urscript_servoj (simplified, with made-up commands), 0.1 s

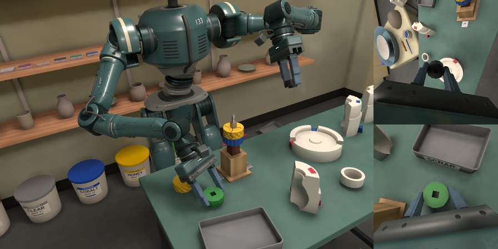R joints 47 34 -54 90 -137 64 22, 591 -150 25, 52 23 -82, 39 -92 -1, 59. L joints 92 47 -75 113 -109 88 146, 510 167 254, 51 -7 -86, -85 12 -51, 37. Torso joints 449. Base. Camera 1102 -405 580, -81 31 -50, 40 91 -8
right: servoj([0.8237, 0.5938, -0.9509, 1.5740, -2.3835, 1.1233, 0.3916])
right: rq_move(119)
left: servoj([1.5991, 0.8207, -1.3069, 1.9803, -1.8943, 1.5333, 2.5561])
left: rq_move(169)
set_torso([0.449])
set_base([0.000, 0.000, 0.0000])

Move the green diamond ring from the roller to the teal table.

right: servoj([0.8156, 0.5895, -0.9545, 1.5609, -2.3887, 1.1085, 0.3875])
right: rq_move(128)
left: servoj([1.5988, 0.8204, -1.3070, 1.9794, -1.8944, 1.5329, 2.5556])
left: rq_move(183)
set_base([0.000, 0.000, -0.0001])
